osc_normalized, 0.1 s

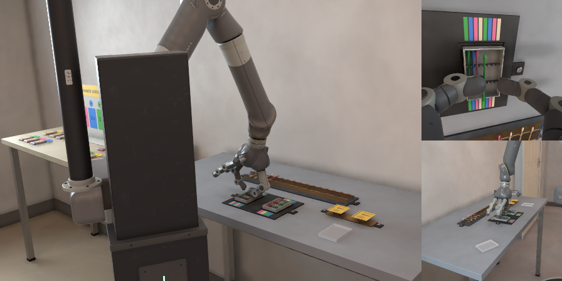R 261 -367 31, 24 13 -96, 85 46 27, 13, tips 0 -19 158, 30 124 157, 0 17 160, -30 125 157. Base. Camera -1118 135 580, 93 -26 -24, -28 -96 -5

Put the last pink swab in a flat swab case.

[0.006, 0.003, -0.006, -0.030, 0.060, -0.001, 0.83, 0.000, 0.000, 0.000, 0.000, 0.000, 0.000, 0.000, 0.000, 0.000, 0.000, 0.000, 0.000, 0.000, 0.000, 0.000]
